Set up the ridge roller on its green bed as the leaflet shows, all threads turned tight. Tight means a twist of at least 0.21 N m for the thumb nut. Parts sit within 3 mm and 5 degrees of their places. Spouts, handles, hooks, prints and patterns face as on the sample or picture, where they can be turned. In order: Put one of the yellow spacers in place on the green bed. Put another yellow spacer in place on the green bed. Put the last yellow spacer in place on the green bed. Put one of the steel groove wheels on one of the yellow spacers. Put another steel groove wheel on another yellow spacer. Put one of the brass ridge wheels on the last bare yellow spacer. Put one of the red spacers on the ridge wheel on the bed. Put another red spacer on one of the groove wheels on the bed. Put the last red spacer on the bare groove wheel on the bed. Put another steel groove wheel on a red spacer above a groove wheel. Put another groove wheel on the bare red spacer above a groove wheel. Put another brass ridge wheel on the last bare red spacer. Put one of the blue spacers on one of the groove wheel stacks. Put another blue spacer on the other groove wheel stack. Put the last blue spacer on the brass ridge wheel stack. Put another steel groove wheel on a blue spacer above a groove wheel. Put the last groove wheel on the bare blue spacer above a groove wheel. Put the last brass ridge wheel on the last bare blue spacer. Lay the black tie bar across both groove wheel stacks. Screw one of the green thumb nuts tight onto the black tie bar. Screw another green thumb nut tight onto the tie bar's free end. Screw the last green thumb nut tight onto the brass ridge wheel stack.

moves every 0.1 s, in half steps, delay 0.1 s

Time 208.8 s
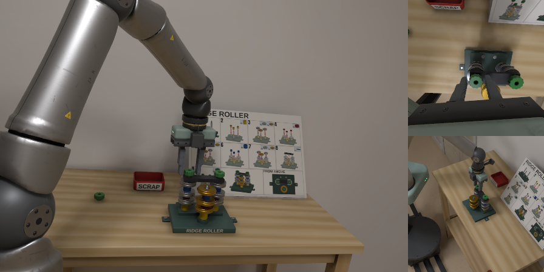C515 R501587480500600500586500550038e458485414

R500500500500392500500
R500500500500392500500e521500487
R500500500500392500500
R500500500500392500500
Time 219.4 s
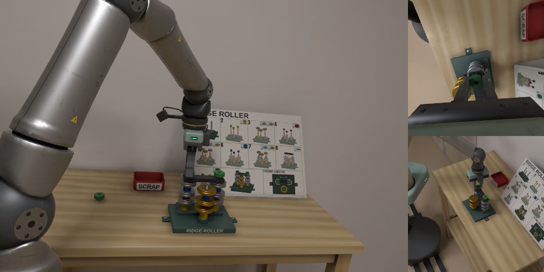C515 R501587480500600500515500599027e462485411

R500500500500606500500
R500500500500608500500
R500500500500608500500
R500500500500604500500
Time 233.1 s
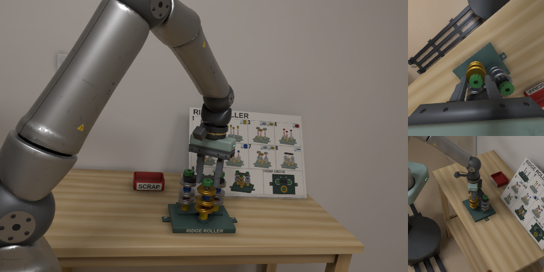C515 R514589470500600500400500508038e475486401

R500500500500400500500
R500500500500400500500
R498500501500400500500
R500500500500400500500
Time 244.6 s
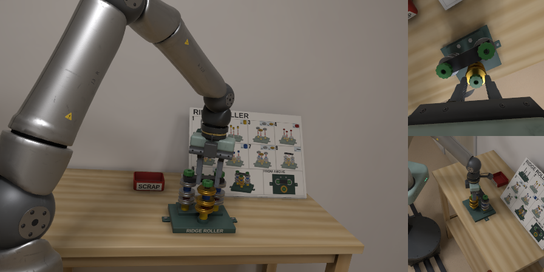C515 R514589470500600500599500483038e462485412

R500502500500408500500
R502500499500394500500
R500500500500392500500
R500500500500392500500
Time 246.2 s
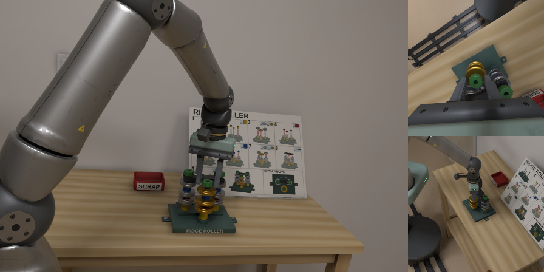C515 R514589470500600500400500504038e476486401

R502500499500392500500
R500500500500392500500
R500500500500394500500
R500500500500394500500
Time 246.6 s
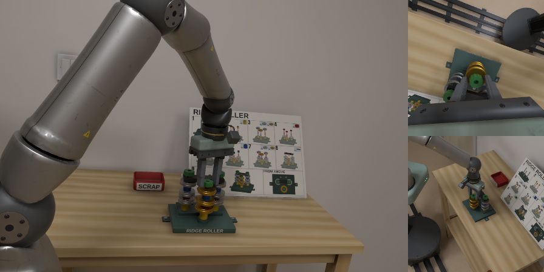C515 R514589470500600500430500428038e481488398

R500500500500392500500
R500500500500392500500e533516479
R498502501500400500500
R500500500500440500500
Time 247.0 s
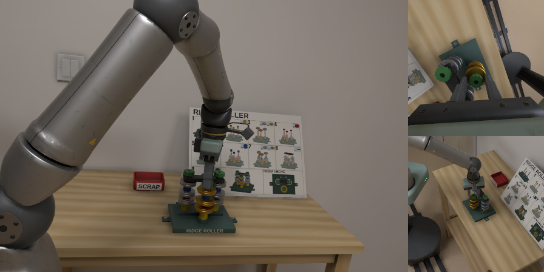C515 R514590470500600500504500400038e487491393

R500500500500480500500
hold
R500500500501500502481
hold
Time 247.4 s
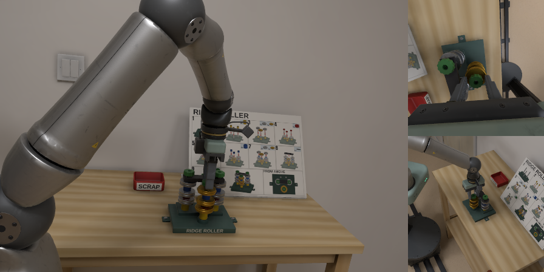C515 R514589470500600500513500401033e488491393

hold
hold
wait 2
R500500500500548500500
R500500500500594500500
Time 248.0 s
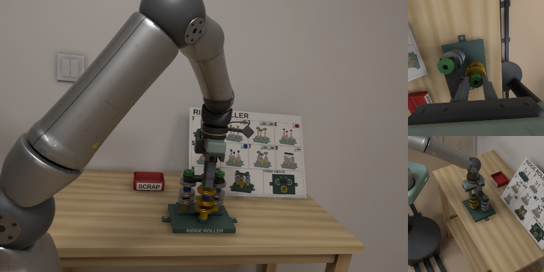C515 R514589470500600500488500401027e487490394

R500500500500606500500
R500500500500608500500
R500500500500608500500
R500500500500606500500
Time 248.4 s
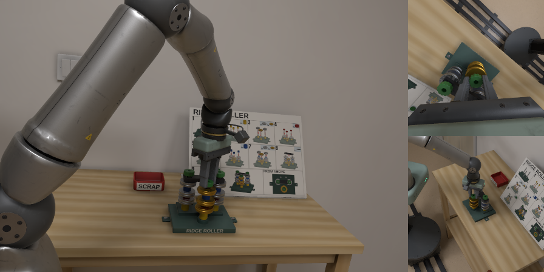C515 R514589470500600500425500434027e480488398

R500500500500606500500
R500500500500608500500
R500500500500608500500
R500500500500608500500
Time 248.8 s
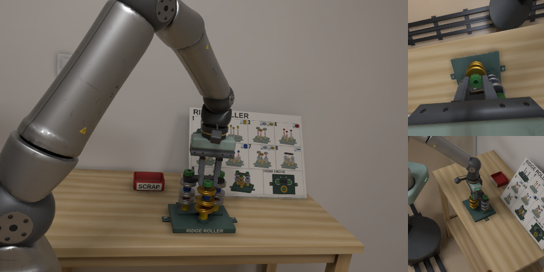C515 R514590470500600500401500511027e475486401

R500500500500608500500e487498512
R500500500500608500500
R500500500500608500500
R500500500500608500500
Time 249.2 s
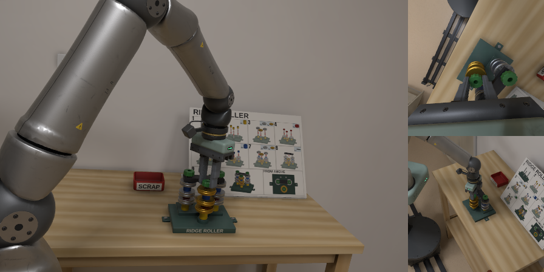C515 R514590470500600500442500581027e471485404

R500500500500608500500
R500500500500606500500
R500500500500606500500
R500500500500608500500
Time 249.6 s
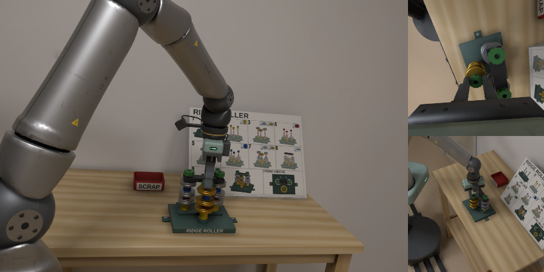C515 R514590470500600500520500598027e467485407

R500500500500608500500
R500500500500608500500
R500500500500608500500e490500509
R500500500500608500500
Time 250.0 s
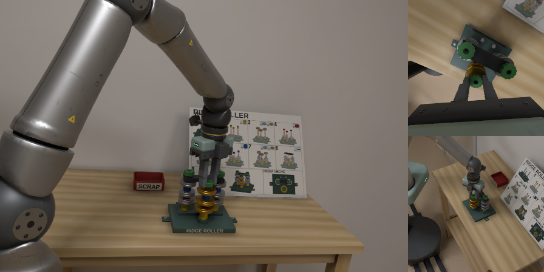C515 R514590470500600500586500550027e464485410

R500500500500608500500
R500500500500600500511
R500500500500562500500
hold
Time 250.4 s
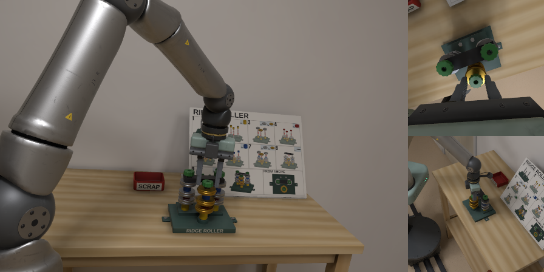C515 R514590470500600500599500484038e462485412

hold
hold
hold
R500500500500456500500
R500500500500410500500
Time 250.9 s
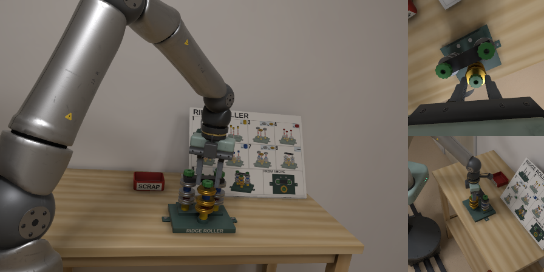C515 R514590470500600500600500497038e462485412

R500500500500396500500
R500500500500396500500
R500500500500396500500
R500500500500396500500
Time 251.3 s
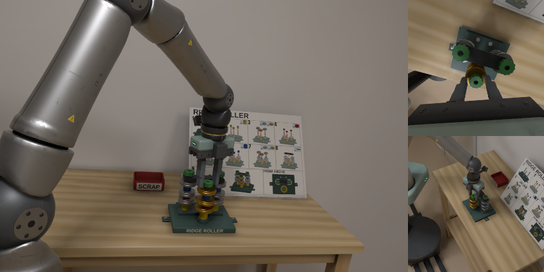C515 R514590470500600500571500570038e465485409

R500500500500396500500e520500483
R500500500501396502500
R502500499501396502500
R500502500500396500500
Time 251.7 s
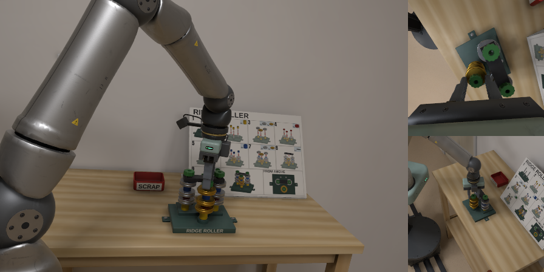C515 R514590470500600500498500600038e469485406

R498500501500396500500
R500500500500396500500
R500500500500396500500
R500500500500398500500
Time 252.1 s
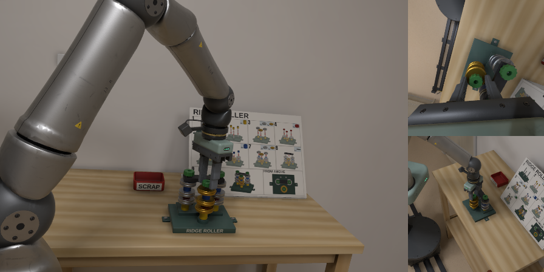C515 R514590470500600500427500568038e472486404

R500500500500396500500
R500500500500396500500e522506483
R500500500500396500500
R500500500500396500500
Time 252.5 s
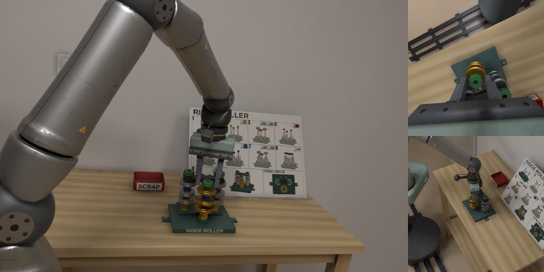C515 R514590470500600500400500494038e477487400

R500500500500396500500
R500500500500398500500
R500500500500396500500
R500500500500396500500
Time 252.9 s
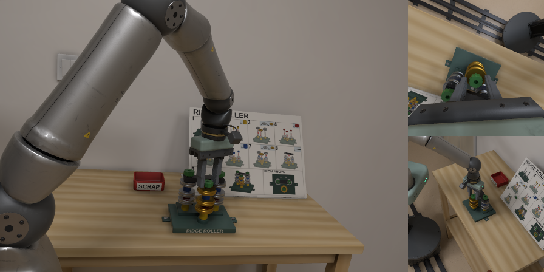C515 R514590470500600500443500418038e481488397

R500500500500396500500e531512480
R500500500500404500500
R502500499500442500500
R500502500500480500500
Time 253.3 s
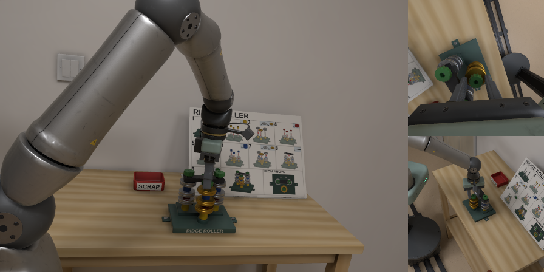C515 R514590470500600500495500400038e487490394

hold
R500500500500502500480
hold
hold
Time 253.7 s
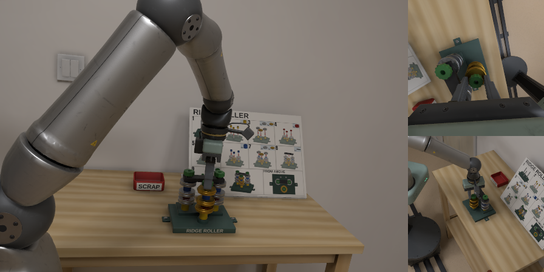C515 R514590470500600500496500400027e487490394

hold
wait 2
R500500500500542500500
R500500500500586500500
R500500500500600500500
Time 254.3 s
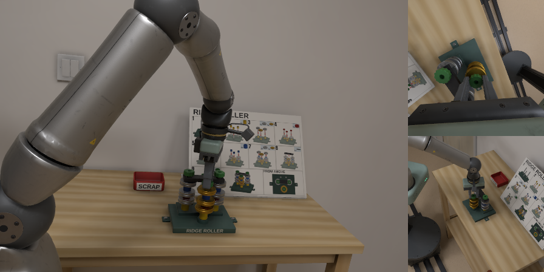C515 R514590470500600500464500407027e484489396

R500500500500600500500
R500500500500600500500
R500500500500600500500
R500500500500600500500
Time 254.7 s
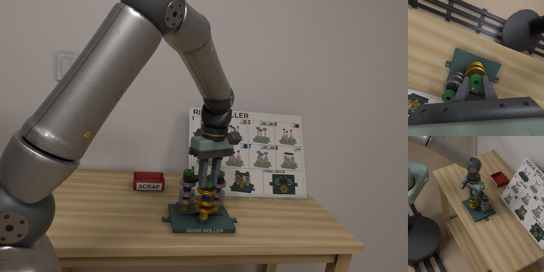C515 R514590470500600500409500459027e479487399

R500500500500600500500
R500500500500600500500
R500500500500600500500
R500500500500600500500
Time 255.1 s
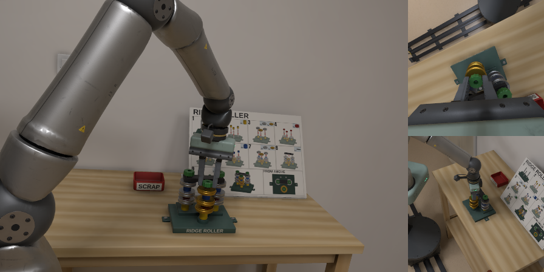C515 R514590470500600500406500534027e474486403

R500500500500600500500e488498508
R500500500500600500500
R500500500500600500500
R500500500500602500500
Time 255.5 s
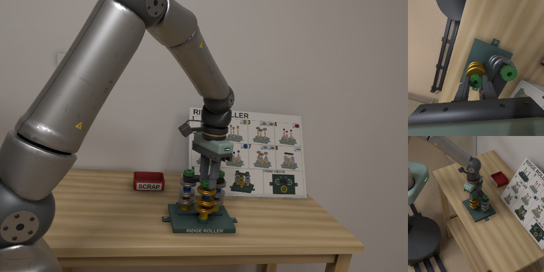C515 R514590470500600500457500590027e471485405

R500500500500600500500
R500500500500600500500
R500500500500600500500
R500500500500600500500
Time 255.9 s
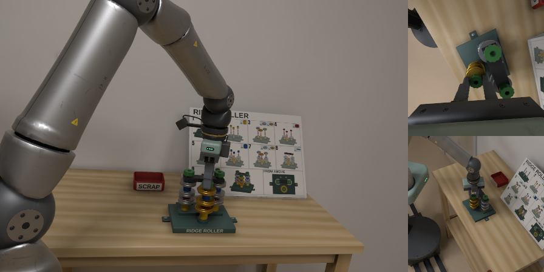C515 R514590470500600500533500594027e467485408

R500500500500600500500
R500500500500602500500
R500500500500598500500
R500500500500580500500
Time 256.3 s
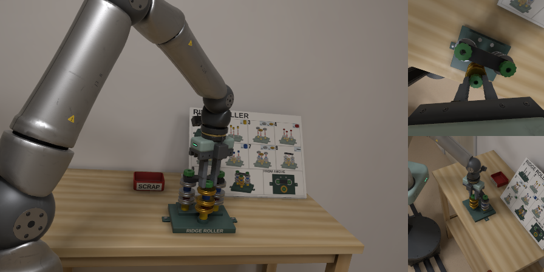C515 R514590470500600500589500545027e464485411

R500500500500560500500e499500503
R500500500500534500500
hold
hold
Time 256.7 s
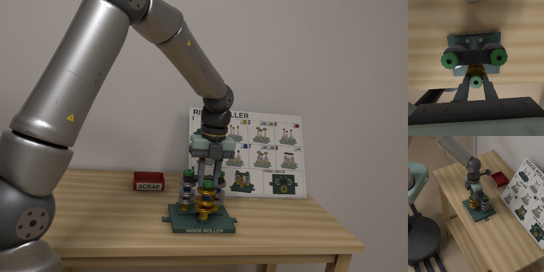C515 R514590470500600500598500520028e463485411

R500500500500504500510
hold
hold
hold
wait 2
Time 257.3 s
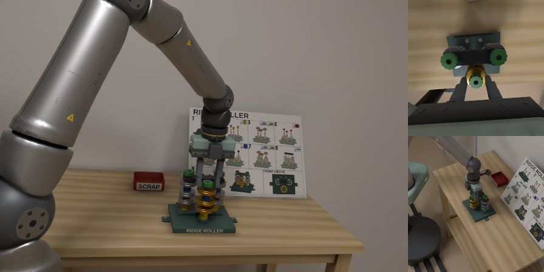C515 R514590470500600500598500519038e463485411

hold
hold
R500478500
R499452498
R501430491
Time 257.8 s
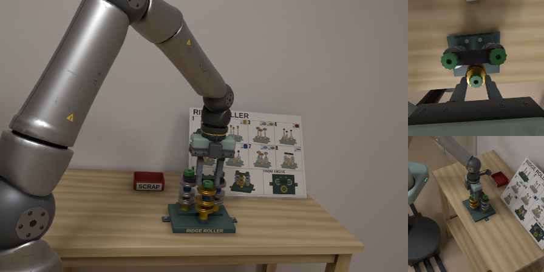C515 R514587470500600500598500518038e462484409

R505418482500500500540
R506416465500500500540
R508420451500500500540
R510428446498500501540
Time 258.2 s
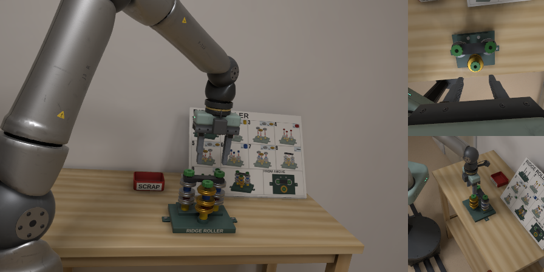C515 R515569464501600501598499518078e456479400

R510436446
R508452458
R506468473
R503486489
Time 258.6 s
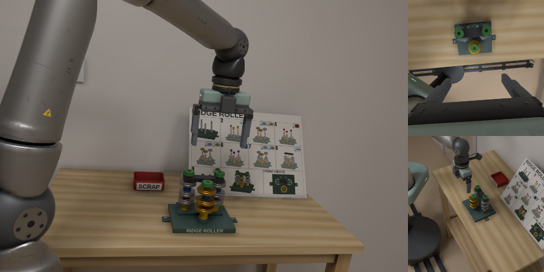C515 R517556454500600500598500518110e453477393

hold
hold
hold
hold
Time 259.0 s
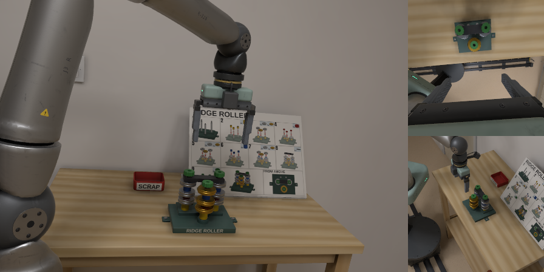C515 R517555453500600500598500518110e452477393

hold
hold
hold
hold
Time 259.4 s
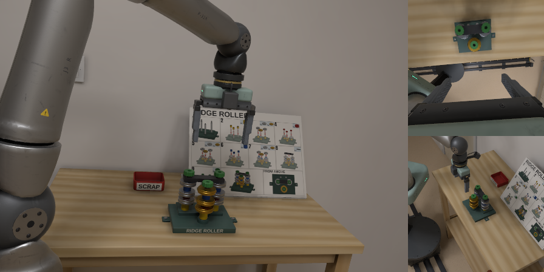C515 R517555453500600500598500518110e452477393

hold
hold
hold
hold
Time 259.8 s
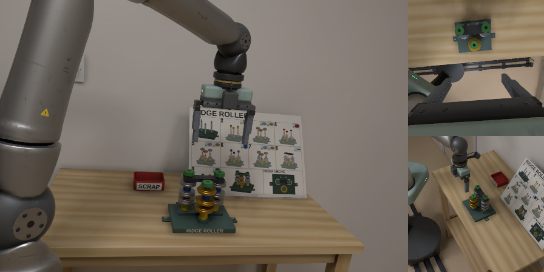C515 R517555453500600500598500518110e452477393

done
